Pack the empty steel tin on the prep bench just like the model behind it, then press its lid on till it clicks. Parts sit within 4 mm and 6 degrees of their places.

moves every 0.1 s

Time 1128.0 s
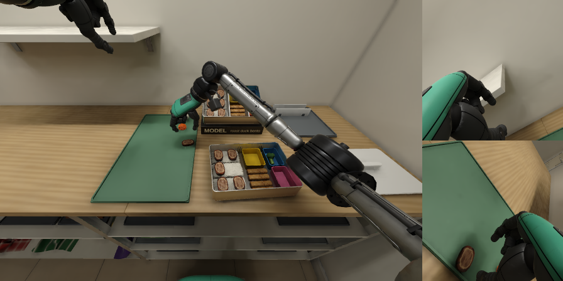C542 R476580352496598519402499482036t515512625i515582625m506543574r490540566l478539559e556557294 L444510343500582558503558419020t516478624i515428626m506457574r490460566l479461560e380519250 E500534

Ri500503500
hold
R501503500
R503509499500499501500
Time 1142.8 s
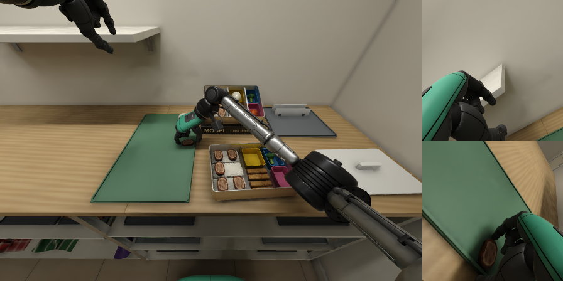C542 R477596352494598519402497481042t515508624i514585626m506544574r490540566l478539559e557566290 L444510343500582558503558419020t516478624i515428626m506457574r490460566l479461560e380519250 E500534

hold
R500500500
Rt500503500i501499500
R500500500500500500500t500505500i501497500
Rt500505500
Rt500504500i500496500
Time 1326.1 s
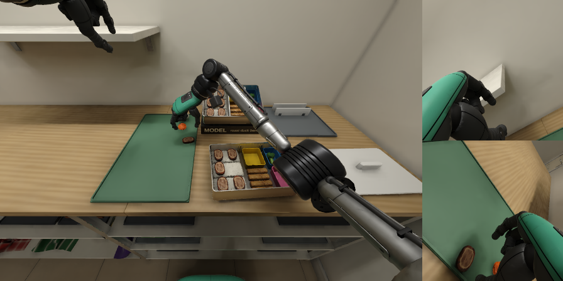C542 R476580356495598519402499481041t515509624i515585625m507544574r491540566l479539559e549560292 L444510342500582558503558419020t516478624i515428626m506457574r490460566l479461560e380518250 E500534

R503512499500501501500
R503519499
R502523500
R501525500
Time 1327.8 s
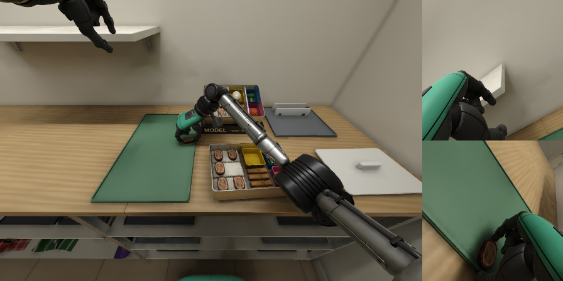C542 R477595356494598519402498481033t515514624i514581625m507544574r491540566l479539559e550568289 L444510342500582558503558419020t516478624i515428626m506457574r490460566l479461560e380518250 E500534

Ri501495500
Ri501495500
Rt500501500i501499500
Rt501503500i501498500m500500499r500500499l500500499
Rm500500498l500501499
Rt500502500r500500498l500501498
Rt500502500i500497500m500500498
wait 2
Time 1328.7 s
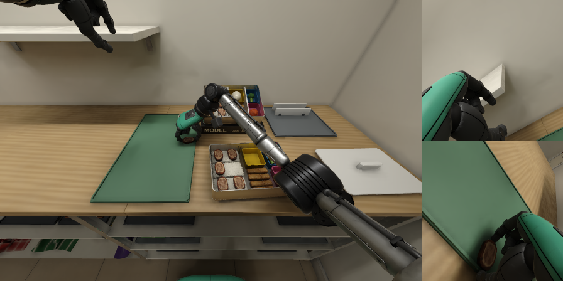C542 R477595356494598519402498481033t515514624i515579625m507544572r491540564l478540557e550568289 L444510342500582558503558419020t516478624i515428626m506457574r490460566l479461560e380518250 E500534

R500494500
R500487500i501497500
R500478500500500499500
R500473500t500502500i501497500
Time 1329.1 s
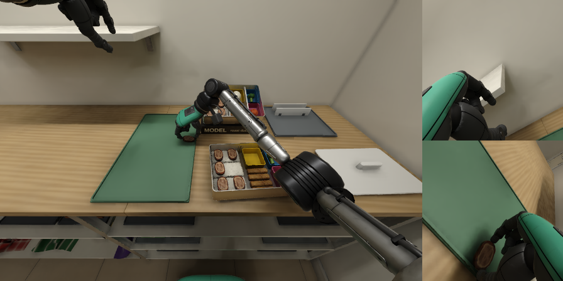C542 R477591356495598519402498481030t515515624i515577625m507544572r491540564l478540557e550566290 L444510342500582558503558419020t516478624i515428626m506457574r490460566l479461560e380518250 E500534

R500475500i500498500
Rt499500500i500499500m500500503r499500502l500499502
R500497500t500504500i500495500
Rr500500502
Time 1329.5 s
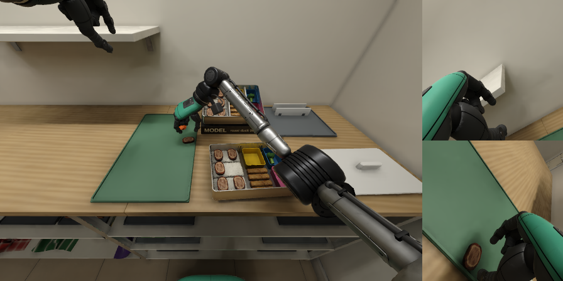C542 R477585356495598519402499481027t515517624i515574625m507544574r490540565l478539559e550563291 L444510342500582558503558419020t516478624i515428626m506457574r490460566l479461560e380518250 E500534

Rt500505500i499495500
Rt500504500i500495500
Rt500504500i500495500
Rt500504500i500494500
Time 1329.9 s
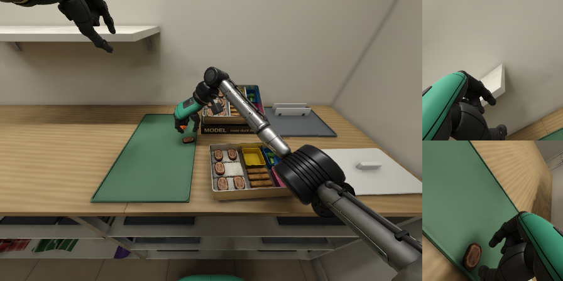C542 R477585356495598519402499481019t515522624i515568626m507544574r490540566l478539559e550563291 L444510342500582558503558419020t516478624i515428626m506457574r490460566l479461560e380518250 E500534

Rt500504500i500495500
R500498500t500504500i500494500
R500495500t500504500i501494500
R500491499t500504500i501494500
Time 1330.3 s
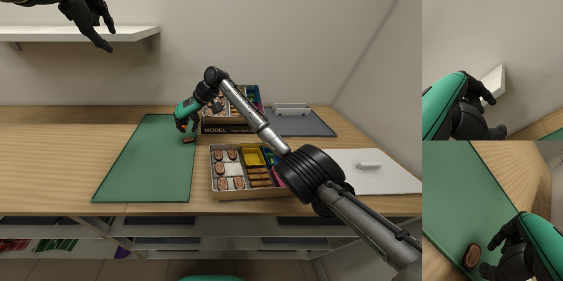C542 R477584356495598519402499481011t515527624i516561626m507544574r490540566l478539559e550562291 L444510342500582558503558419020t516478624i515428626m506457574r490460566l479461560e380518250 E500534

R501488499t500505500i501494500
R500487500t500499500i499508500
R498491500t500492500i499515500
R496497500t500485500i499520500e501495502
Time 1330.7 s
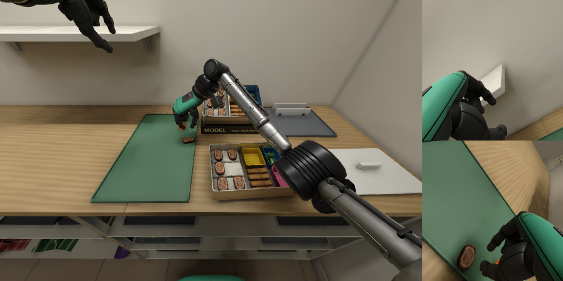C542 R477579356495598519402499481012t515527624i516565626m507544574r490540566l478539559e549560292 L444510342500582558503558419020t516478624i515428626m506457574r490460566l479461560e380518250 E500534

Rt500482500i500519500
Rt500486500i500514500
hold
hold
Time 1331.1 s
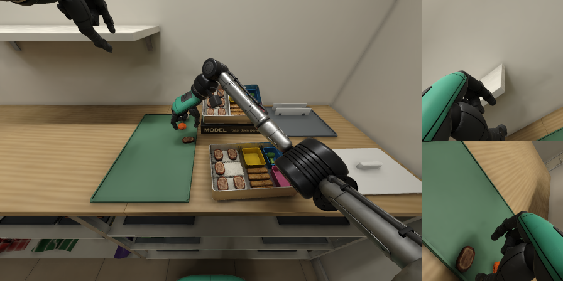C542 R476579356495598519402499481039t515510625i515584626m507544574r490540566l478539559e550559293 L444510342500582558503558419020t516478624i515428626m506457574r490460566l479461560e380518250 E500534

hold
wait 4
R500500500
R502505500
R504512499501501501500
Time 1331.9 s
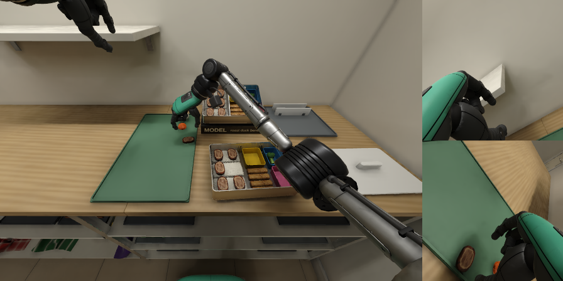C542 R476580356495598519402499481041t515508624i515585626m507544574r490540566l478539559e550560292 L444510342500582558503558419020t516478624i515428626m506457574r490460566l479461560e380518250 E500534

R503519499
R501523500500500501500
R500525500
R500524500
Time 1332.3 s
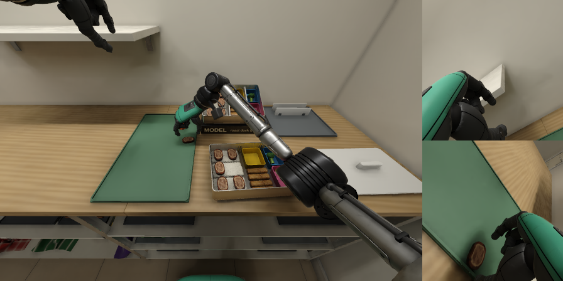C542 R477589356494598520402498482041t515508624i515585626m507544574r490540566l478539559e551565291 L444510342500582558503558419020t516478624i515428626m506457574r490460566l479461560e380518250 E500534

R500519500
R500513500
R500507499
hold
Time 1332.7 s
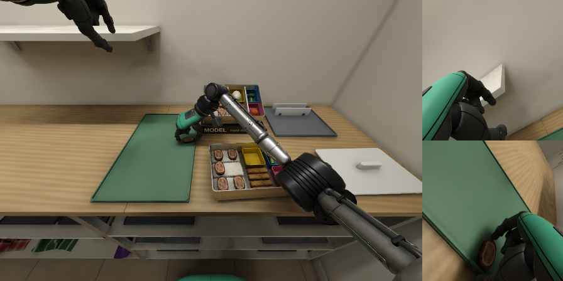C542 R477595356494598520402498482041t515508624i515585626m507544574r490540566l478539559e551567289 L444510342500582558503558419020t516478624i515428626m506457574r490460566l479461560e380518250 E500534

hold
Ri500500499
Rt500503500
Rt500505500i500496500
Ri500494500
Rt500504500
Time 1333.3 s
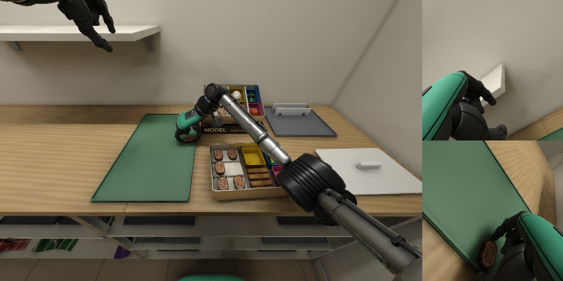C542 R477595356494598520402498482035t515513625i515581625m507544574r490540566l478539559e551567289 L444510342500582558503558419020t516478624i515428626m506457574r490460566l479461560e380518250 E500534

Rt500503500i500495500
Rt500503500i500495500
Rt500499500
Rt500501500i500498500m500500499
Rm500500498r500500499l501501499
Rr500500498
Rm500500498l501501498
Rl500500499
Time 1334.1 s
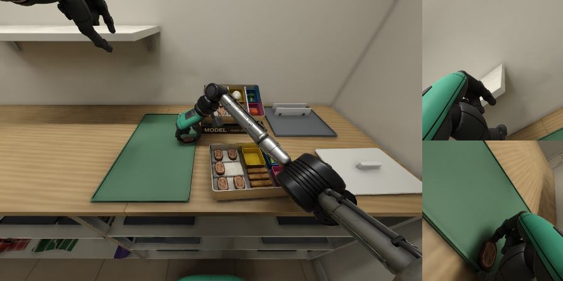C542 R477595356494598520402498482033t515514625i515579625m507544572r490540564l479540558e551567289 L444510342500582558503558419020t516478624i515428626m506457574r490460566l479461560e380518250 E500534

hold
R501499500
R501494500
R500487500500500499500
R500478500t500502500i501497500r500501499
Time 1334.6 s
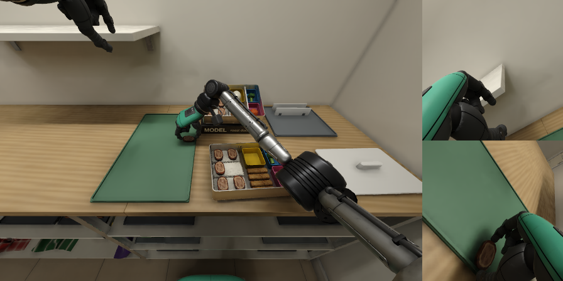C542 R477592356495598520402498482032t515515625i515578625m507544572r490540564l479539558e551566290 L444510342500582558503558419020t516478624i515428626m506457574r490460566l479461560e380518250 E500534

R500474500
R499481500t500502500i500498500
R499492500t500501500m500500503r500499503l500500502
Rt500505500i500495500
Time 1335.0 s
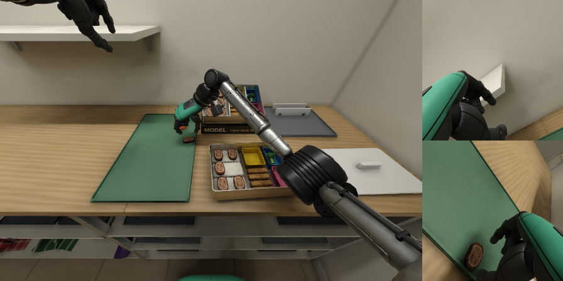C542 R477586356495598520402499482028t515516625i515576625m507544573r491540565l479539559e551563291 L444510342500582558503558419020t516478624i515428626m506457574r490460566l479461560e380518250 E500534

Ri500495500
Rt500505500i500495500
Rt500505500i500495500
Rt500505500i500495500
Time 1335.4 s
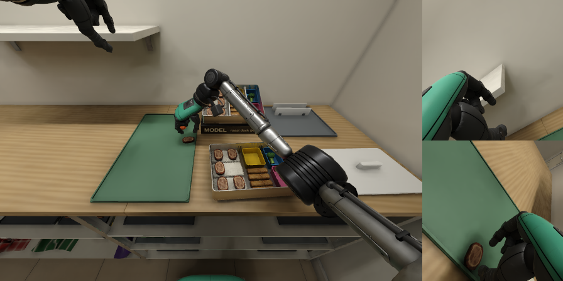C542 R477586356495598520402499482019t516523625i515569625m507544574r490540566l479539560e551563291 L444510342500582558503558419020t516478624i515428626m506457574r490460566l479461560e380518250 E500534

Rt500505500i500495500
Rt500505500i500495500
R500497500t499505500i500495500
R500492500t499505500i500495500
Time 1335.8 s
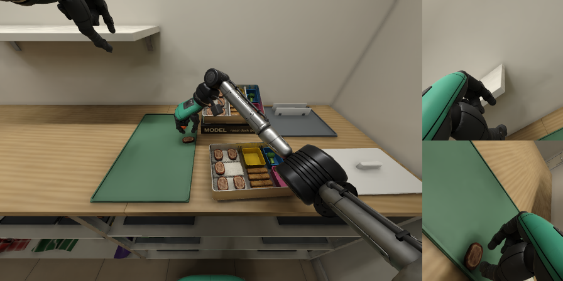C542 R477585356495598520402499482010t515529625i515563626m507544575r490540566l479539560e551563291 L444510342500582558503558419020t516478624i515428626m506457574r490460566l479461560e380518250 E500534

R500487500t499505500i500495500
R500483499t500503500
R499486500500501499500t500494500i499508500
R497492500500502499500t500487500i499515500
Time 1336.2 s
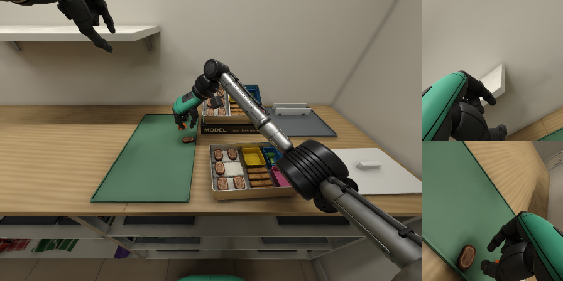C542 R477579356496598520402499483010t515529625i515564626m507544575r490540566l479539560e550560292 L444510342500582558503558419020t516478624i515428626m506457574r490460566l479461560e380518250 E500534

R497499500t500482500i499519500
R498500500500501500500t500482500i500518500
hold
hold
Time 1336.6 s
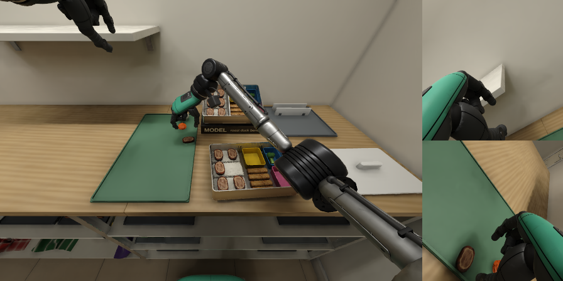C542 R476579356496598520401499484039t515510625i515584626m507544575r490540566l479539560e549560292 L444510342500582558503558419020t516478624i515428626m506457574r490460566l479461560e380518250 E500534

hold
hold
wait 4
R502506499500499501500
R504512499500499502500
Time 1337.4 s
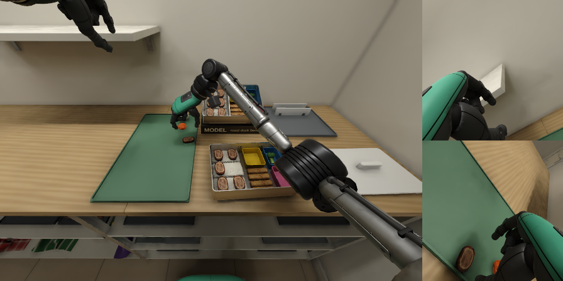C542 R476580356496598520401499483041t515508625i515585626m507544575r490540566l479539560e550560292 L444510342500582558503558419020t516478624i515428626m506457574r490460566l479461560e380518250 E500534

R504519500
R502522500
R500525499
R499524499
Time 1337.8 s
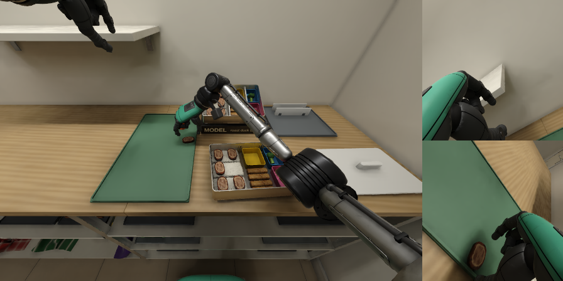C542 R477589356494598519401498483041t515508625i515585626m507544575r490540566l479539560e551565290 L444510342500582558503558419020t516478624i515428626m506457574r490460566l479461560e380518250 E500534

R500519500
R500513500
R500507500
hold
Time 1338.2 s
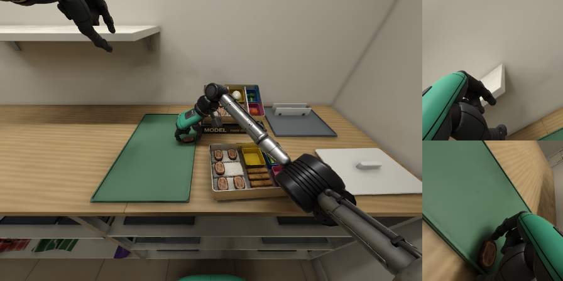C542 R477595356494598520401498483041t515508625i515585626m507544575r490540566l479539560e551568289 L444510342500582558503558419020t516478624i515428626m506457574r490460566l479461560e380518250 E500534

hold
Rt500501500i500498500
Rt500503500i500496500
hold
Rt500503500i500496500
Rt500503500i500496500
Ri500496500
Rt500503500i500495500
Rt500503500
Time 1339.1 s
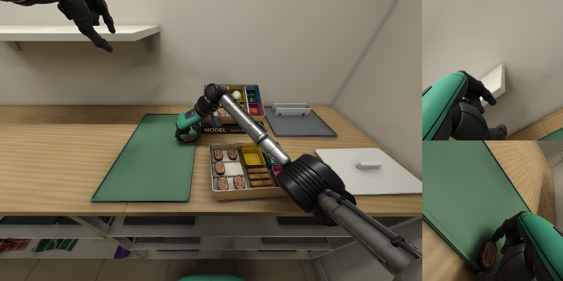C542 R477595356494598520401497483034t515513625i514580626m507544575r490540566l479539560e551568289 L444510342500582558503558419020t516478624i515428626m506457574r490460566l479461560e380518250 E500534

Ri501494500
Rt501499500
Rt501501499i501497499m500500499
Rm500500498r500501498l500500499
R501500500l500500498
Rt500501500i500498500m500500498
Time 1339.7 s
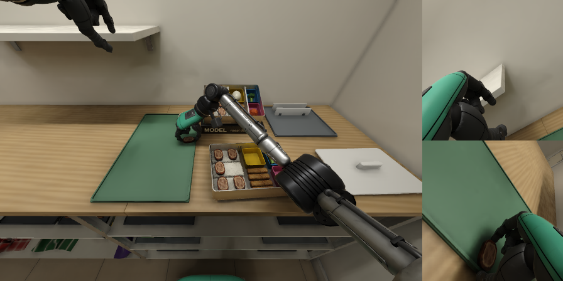C542 R477595356494598520401498483033t515514624i515579625m507544573r490541564l478540558e551568289 L444510342500582558503558419020t516478624i515428626m506457574r490460566l479461560e380518250 E500534

Rr500500499
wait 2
R500494500
R500487500
R500478500t500501500m500500499
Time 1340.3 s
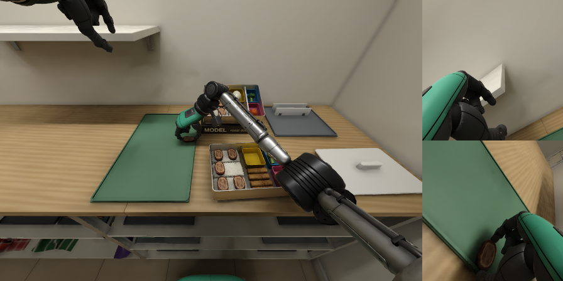C542 R477593356494598520401498483032t515514624i515578625m507544572r491541564l478539558e551567290 L444510342500582558503558419020t516478624i515428626m506457574r490460566l479461560e380518250 E500534

R500473500500500499500t500502500i501497500
R500475499i500498500
R500487499t499500500i500500501m500500503r500500502l501500502
Rt500505500i500496500
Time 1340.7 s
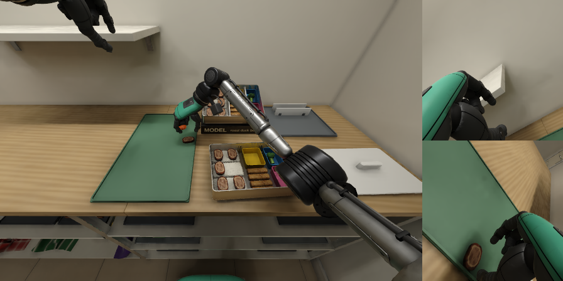C542 R477584356495598520401499483029t515516624i515575625m507544572r491541564l479539558e551563291 L444510342500582558503558419020t516478624i515428626m506457574r490460566l479461560e380518250 E500534

Ri500495500
Ri500494499
Rt500504500i500495500
Rt500504500i500495500
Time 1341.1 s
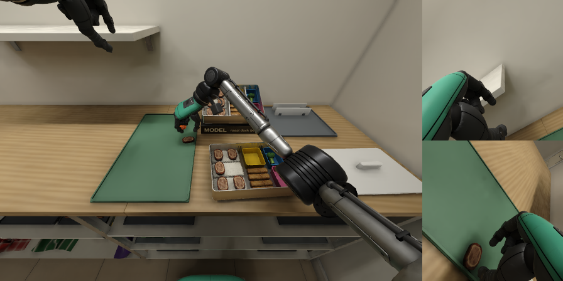C542 R477584356495598520401499483021t515520624i515570625m507544574r491541566l479539560e551563291 L444510342500582558503558419020t516478624i515428626m506457574r490460566l479461560e380518250 E500534

hold
R500499500t500504500i500495500
R500497500t499504500i500495500
R500493499t499504500i500495500
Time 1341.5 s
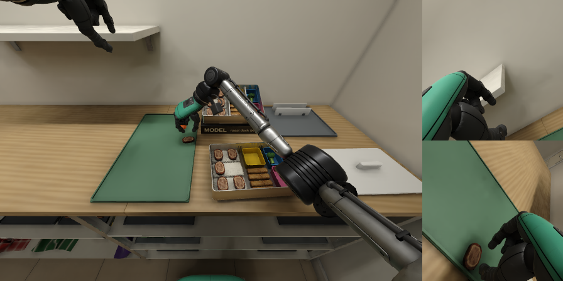C542 R477584356495598520401499483014t515525624i515564625m507544574r491541566l479539560e551563291 L444510342500582558503558419020t516478624i515428626m506457574r490460566l479461560e380518250 E500534

R500490499t499504500i500495500
R500487500t500501500i500497500
R498489501t500495500i499510500
R496494501500499499500t500489500i499517500
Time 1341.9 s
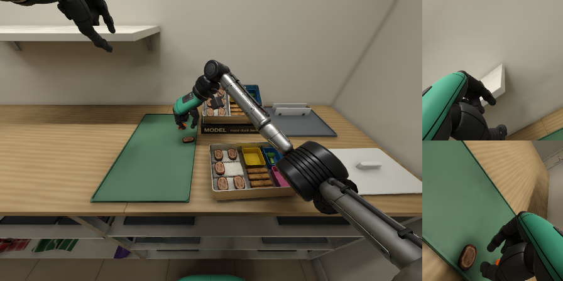C542 R477580356495598520401499483011t515527624i515562626m507544574r491541566l479539560e550560292 L444510342500582558503558419020t516478624i515428626m506457574r490460566l479461560e380518250 E500534

Rt500484500i499521500
R499500500500499500500t500485500i500516500
R500500500
hold
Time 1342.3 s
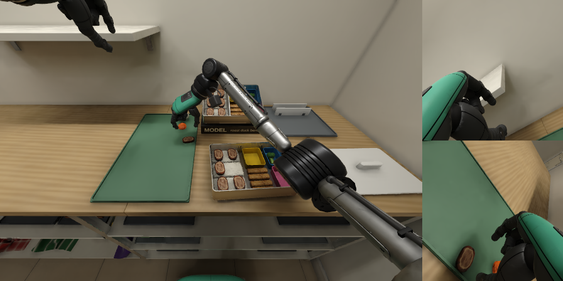C542 R476579356495598520402499482039t515510624i515584626m507544574r491541566l479539560e549559292 L444510342500582558503558419020t516478624i515428626m506457574r490460566l479461560e380518250 E500534

hold
Ri500501500
hold
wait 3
R502506500
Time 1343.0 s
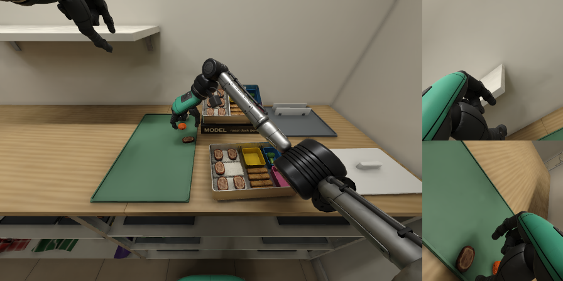C542 R476580356495598520402499482042t515508624i515585626m507544574r491541566l479539560e549560292 L444510342500582558503558419020t516478624i515428626m506457574r490460566l479461560e380518250 E500534

R504513499500500501500
R503519499
R502522500
R500524500
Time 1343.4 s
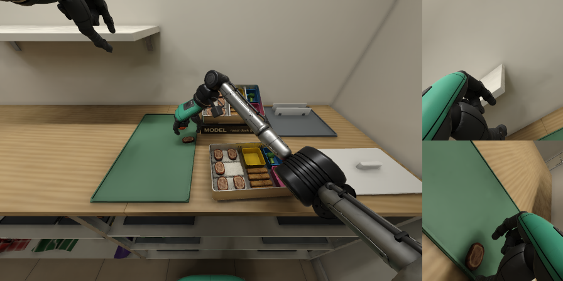C542 R477588356494598519402498482042t515508624i515585626m507544574r491541566l479539560e550564291 L444510342500582558503558419020t516478624i515428626m506457574r490460566l479461560e380518250 E500534

R500524500
R500519500
R500513500
R500506500
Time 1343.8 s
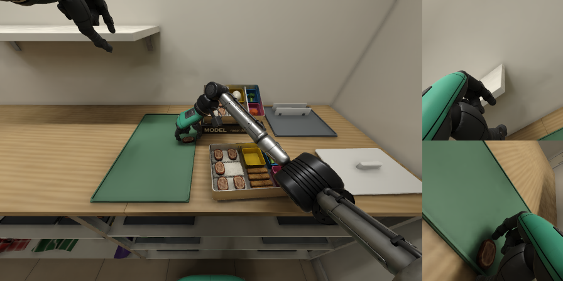C542 R477595356495598519402498482042t515508624i515585626m507544574r491541566l479539560e551567289 L444510342500582558503558419020t516478624i515428626m506457574r490460566l479461560e380518250 E500534

R500502499
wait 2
Rt500503500i500499500
Rt500505500i500496500
hold
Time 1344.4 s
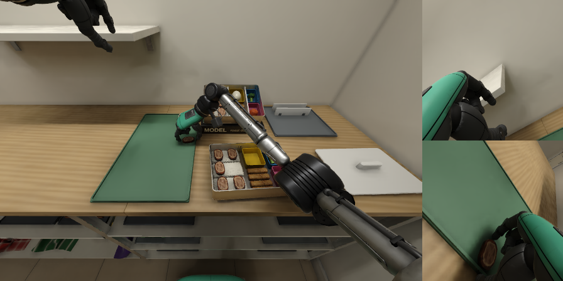C542 R477595356494598519402498482039t515510624i515585626m507544574r491541566l479539560e551567289 L444510342500582558503558419020t516478624i515428626m506457574r490460566l479461560e380518250 E500534

Rt500504500i500496500
Rt500503500i500496500
Rt500503500i500496500
Rt500503500i500495500
Rt501504500i501495500
Rt501499500i501498500
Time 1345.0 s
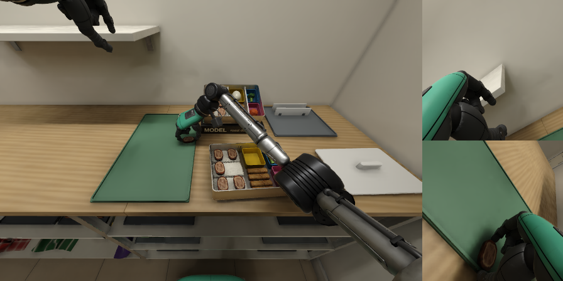C542 R477595356494598519402498482032t515515624i515579626m507544574r491541566l479539560e551567289 L444510342500582558503558419020t516478624i515428626m506457574r490460566l479461560e380518250 E500534

Rt501501500i501498500m500499499l500500499
Rt500501500m500499498r499500499
Rt499503500r499500498l500500498
Ri500497500
Rt500502500m500500499
hold
R500499500r500500499
R500494500
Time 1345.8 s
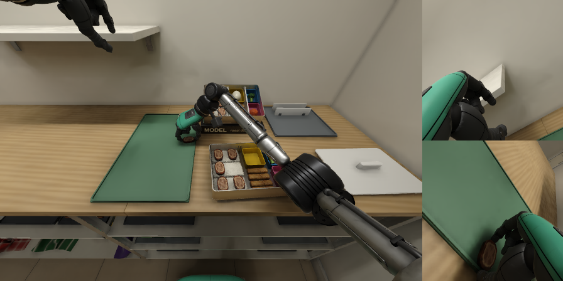C542 R477595356495598519402498482031t515515625i515579626m507543572r490540564l479540558e551567289 L444510342500582558503558419020t516478624i515428626m506457574r490460566l479461560e380518250 E500534

R500488500
R500479500t500502500i500496500
R500474500500500499500t500503500
R500480500i500497500
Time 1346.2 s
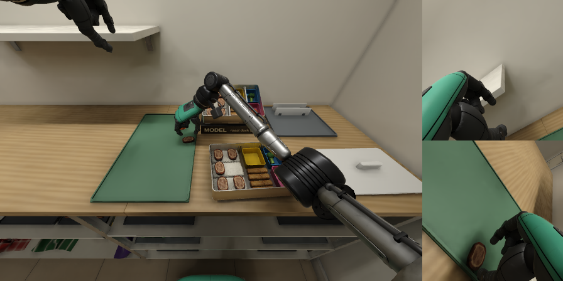C542 R477586356495598520402499482026t515518625i515575626m507543572r490540563l479539557e550564291 L444510342500582558503558419020t516478624i515428626m506457574r490460566l479461560e380518250 E500534

Rt500500499i500498500m499500503r500500503l500500502
Rt500505500i500493500
Ri500493500
Rt500504500i500493499
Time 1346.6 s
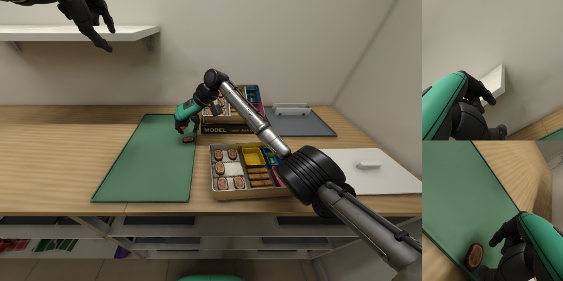C542 R477586356495598519402499482019t515522624i515569626m506543574r490540566l478539559e550563291 L444510342500582558503558419020t516478624i515428626m506457574r490460566l479461560e380518249 E500534

Rt500504500i500493499m500501500
Rt500504500i500494500
Rt500504500
R500498500t500504500i501495500
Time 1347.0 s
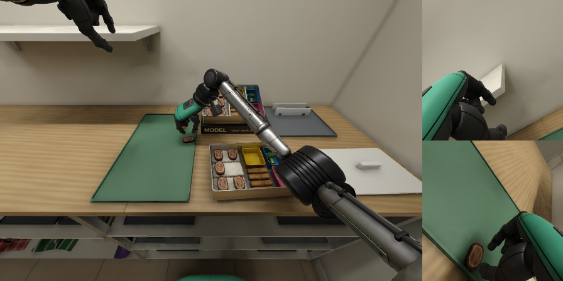C542 R477586356495598519402499482012t515526624i515562626m506544574r490540566l478539559e550563291 L444510342500582558503558419020t516478624i515428626m506457574r490460566l479461560e380518250 E500534

R500494500t500505500i501494500
R500489499i501494500
R500485499t500505500i501495500
R500484500t500499500i499506500
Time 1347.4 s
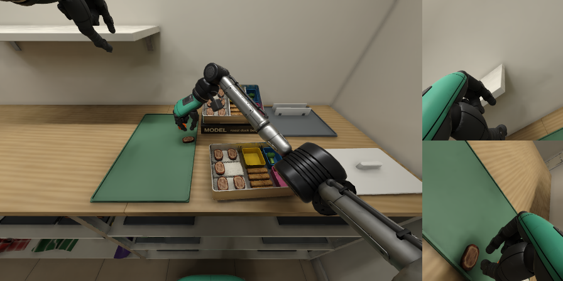C542 R477581356495598520402499482003t515532624i517556626m506544574r490540566l478539559e550561292 L444510342500582558503558419020t516478624i515428626m506457574r490460566l479461560e380518250 E500534

R498489501t500492500i499514500
R497496501t500486500i499519500e500493502
Rt500483500i499520500
Rt500484500i500517500
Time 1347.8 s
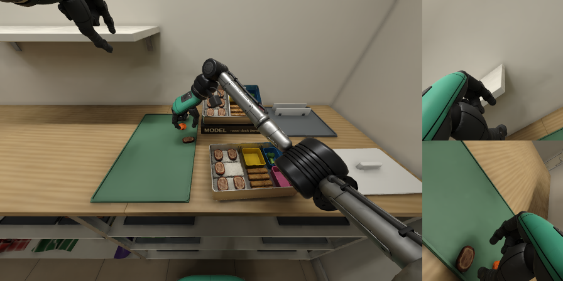C542 R476580356495598519402499482029t515517625i515578626m506544574r490540566l478539559e550559293 L444510342500582558503558419020t516478624i515428626m506457574r490460566l479461560e380518250 E500534

hold
hold
hold
hold
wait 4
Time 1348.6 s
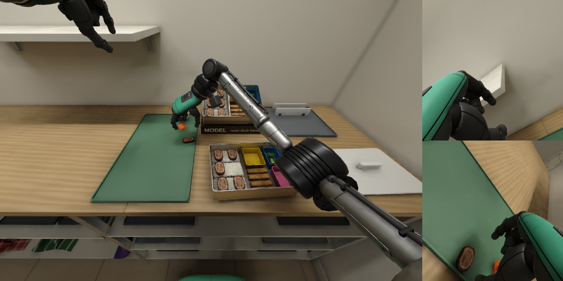C542 R476580356495598519402499482041t515508624i516585626m506544574r490540566l478539559e550559293 L444510342500582558503558419020t516478624i515428626m506457574r490460566l479461560e380518250 E500534

R502506499
R503513499500499501500
R503520500
R501523500
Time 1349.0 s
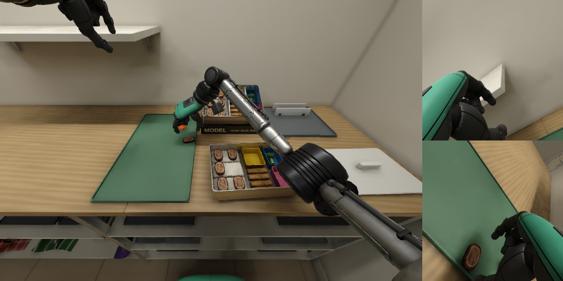C542 R477586356494598519402498481041t515508624i516585626m506544574r490540566l478539559e551562292 L444510342500582558503558419020t516478624i515428626m506457574r490460566l479461560e380518250 E500534

R500524500
R500524499
R500519499
R500513499
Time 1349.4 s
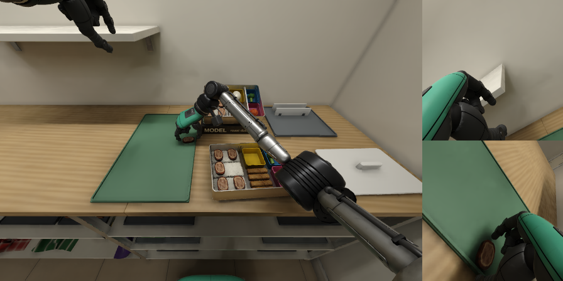C542 R477594356494598519402498481041t515508624i516585626m506544574r490540566l478539559e551566290 L444510342500582558503558419020t516478624i515428626m506457574r490460566l479461560e380518250 E500534

R500505500
R500502500
hold
Ri499500499
hold
R500500500
Rt500503500i500497500
Rt500504500i500494500
